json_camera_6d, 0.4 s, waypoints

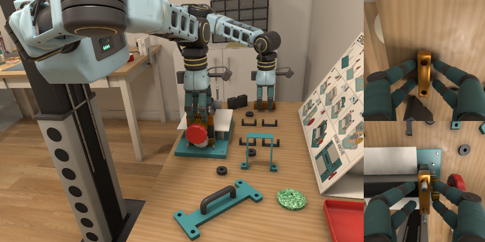R 50 -20 763, 10 88 46, -25 47 -85, 28, tips 19 -22 131, 19 22 131, -19 22 131, -19 -22 131. L 304 -65 1001, 10 88 46, -24 47 -85, 27, tips 18 22 131, 19 -21 131, -19 -22 131, -19 22 131. Base. Camera 1257, -10 -88 -46
{"right": {"position": [0.050, -0.020, 0.763], "rotation": [0.963, 0.030, -0.269, -0.251, 0.471, -0.845], "gripper": 0.028, "thumb": [0.019, -0.022, 0.131], "index": [0.019, 0.022, 0.131], "middle": [-0.019, 0.022, 0.131], "ring": [-0.019, -0.022, 0.131]}, "left": {"position": [0.304, -0.065, 1.001], "rotation": [0.965, 0.027, -0.262, -0.243, 0.473, -0.847], "gripper": 0.027, "thumb": [0.018, 0.022, 0.131], "index": [0.019, -0.021, 0.131], "middle": [-0.019, -0.022, 0.131], "ring": [-0.019, 0.022, 0.131]}, "base": [0.000, 0.000, 0.000]}

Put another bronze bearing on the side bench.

{"right": {"position": [0.051, -0.019, 0.763], "rotation": [0.963, 0.029, -0.270, -0.251, 0.472, -0.845], "gripper": 0.016, "thumb": [0.019, -0.015, 0.131], "index": [0.019, 0.015, 0.131], "middle": [-0.019, 0.017, 0.131], "ring": [-0.019, -0.015, 0.131]}, "left": {"position": [0.304, -0.064, 1.001], "rotation": [0.965, 0.028, -0.262, -0.243, 0.472, -0.847], "gripper": 0.027, "thumb": [0.018, 0.022, 0.131], "index": [0.019, -0.022, 0.131], "middle": [-0.019, -0.022, 0.131], "ring": [-0.019, 0.022, 0.131]}, "base": [0.000, 0.000, 0.000]}
